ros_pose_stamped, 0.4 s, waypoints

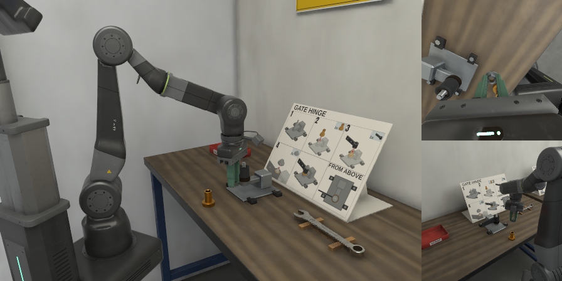R 285 -334 93, 0 0 -100, -100 2 0, 18. Base. Camera -560 -762 507, 82 49 -29, 50 -87 -5
pose: {position: {x: 0.2848, y: -0.3339, z: 0.0926}, orientation: {x: -0.700, y: 0.714, z: 0.000, w: 0.003}}
gripper: {position: 0.0182}
base: {forward: 0.0000, left: 0.0000, turn_left: 0.000}

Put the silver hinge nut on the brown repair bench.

pose: {position: {x: 0.2620, y: -0.3371, z: 0.0247}, orientation: {x: -0.671, y: 0.742, z: 0.002, w: -0.001}}
gripper: {position: 0.0092}
base: {forward: -0.0002, left: -0.0001, turn_left: 0.000}
